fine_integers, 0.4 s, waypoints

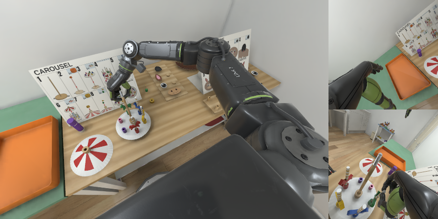R 500 -35 154, -14 6 -99, -7 100 7, 0, tips 18 35 106, 19 53 108, 6 44 63, -10 43 56, -22 42 51. L 331 483 397, -1 0 -100, -100 0 1, 96, tips 15 12 123, 21 -106 124, 4 -106 125, -13 -107 122, -28 -104 102. Base. Head -29 54. Camera 86 -33 586, 51 -28 -81, -48 -88 0
49995,-3465,15382,1136,-29949,-914,0,1790,3470,10628,1948,5333,10800,630,4446,6308,-1024,4287,5582,-2205,4185,5062,33063,48314,39652,22198,-22132,-69,9600,1506,1199,12309,2110,-10565,12424,401,-10618,12530,-1255,-10691,12154,-2814,-10436,10223,0,0,0,-4985,9491

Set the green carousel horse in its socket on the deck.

50010,-3480,15398,1134,-29950,-916,1027,1782,2611,10651,1907,6312,10738,629,4397,6554,-1031,4200,5779,-2135,4085,5257,33068,48291,39667,22209,-22142,-67,9600,1505,1199,12309,2110,-10565,12424,401,-10618,12530,-1255,-10692,12153,-2814,-10436,10223,-15,-4,0,-4972,9490
